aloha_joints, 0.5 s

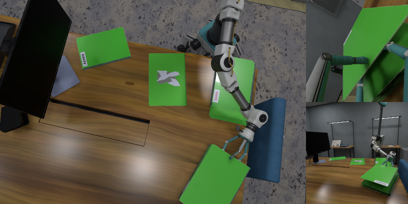R joints 75 49 -96 55 6 -74 -64, 755 -744 115, 32 -93 -20, -6 19 -98, 62, tips 0 22 184, 34 29 200, -34 29 199. Torso joints 257. Base. Camera 489 -1092 1418, -19 15 -97, 60 80 1
[1.306, 0.858, -1.683, 0.958, 0.099, -1.283, -1.124, 0.35, 0.000, 0.022, 0.184, 0.034, 0.029, 0.200, -0.034, 0.029, 0.199, 0.257, 0.000, 0.000, 0.000]

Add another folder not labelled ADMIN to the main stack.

[1.240, 0.809, -1.696, 0.893, 0.059, -1.267, -1.042, 0.35, 0.000, 0.034, 0.175, 0.034, 0.020, 0.200, -0.034, 0.019, 0.200, 0.257, 0.000, 0.000, 0.000]
